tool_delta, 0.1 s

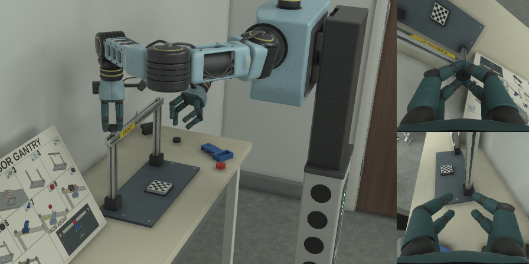R -22 795 1909, -41 57 -71, -86 0 50, 32, tips 19 -24 131, 19 24 131, -19 24 131, -19 -24 131. L -198 666 1541, 0 100 0, 14 0 -99, 0, tips 20 2 130, 19 -5 130, -19 -6 130, -19 6 130. Base. Camera 924, 2 40 92, 100 -4 0

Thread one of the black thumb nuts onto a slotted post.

R500500500500500500501t500501500i500500500m500500500r500500500 L500500507500500500500t499494497i500510495m500511495r500489495 B500500500
